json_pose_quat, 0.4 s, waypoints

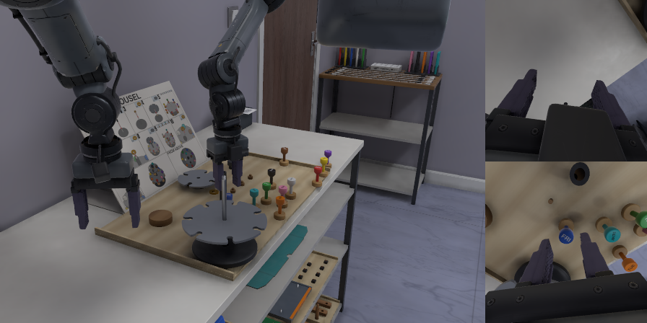R 346 -176 920, 0 0 -100, -64 -77 0, 41. L 427 208 1001, 0 0 -100, -92 -40 0, 82. Base. Camera -46 821 1420, 31 -87 -38, -94 -34 0
{"right": {"position": [0.346, -0.176, 0.920], "rotation": [0.001, -0.940, 0.340, 0.000], "gripper": 0.041}, "left": {"position": [0.427, 0.208, 1.001], "rotation": [0.002, -0.837, 0.547, -0.002], "gripper": 0.082}, "base": [0.000, 0.000, 0.000]}

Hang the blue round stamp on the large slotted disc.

{"right": {"position": [0.347, -0.176, 0.886], "gripper": 0.042}, "left": {"rotation": [0.002, -0.837, 0.547, -0.001]}}
